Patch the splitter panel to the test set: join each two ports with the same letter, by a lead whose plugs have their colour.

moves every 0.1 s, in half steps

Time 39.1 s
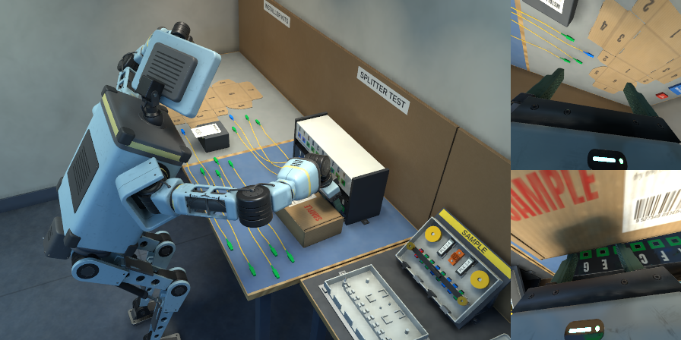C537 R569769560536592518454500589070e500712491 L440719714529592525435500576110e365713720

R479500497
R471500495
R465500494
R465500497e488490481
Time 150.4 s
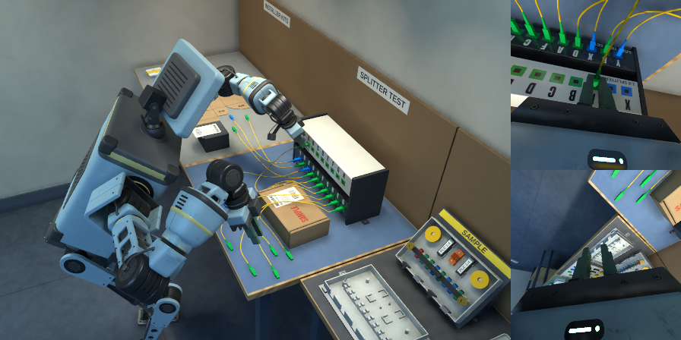C537 R502719467537592492523499597019e436710426 L545746616545587520461500592011e471702665

L508502505
L513502509
hold
L510502508501498497500
hold
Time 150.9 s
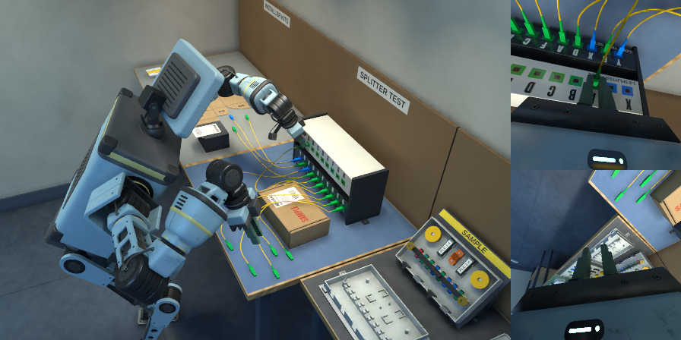C537 R502719467537592492523499597019e436710426 L546746617545587520461500592011e471703664

hold
hold
L510500508
L514500510
L518500513
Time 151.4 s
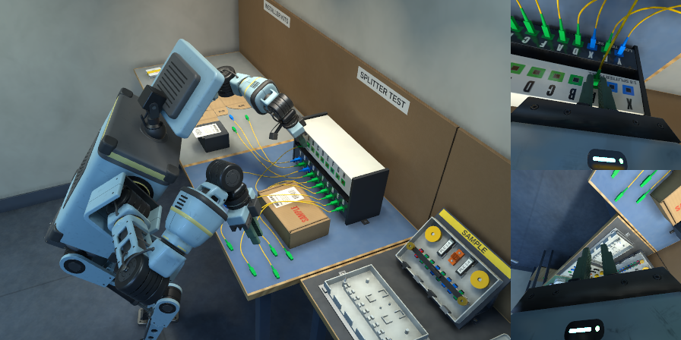C537 R502719467537592492523499597019e436710426 L547746617545587519461500592011e471703664

L516500514
L516500514
hold
hold
L511502510
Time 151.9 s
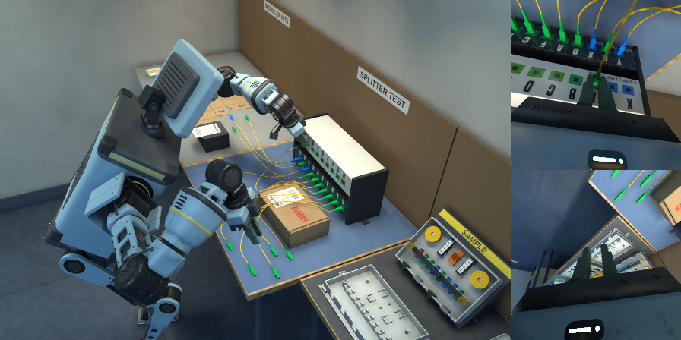C537 R502719467538592492523499597019e436710426 L547746617544588519461500592011e471703664

L506502506
L500502500
L496502498
hold
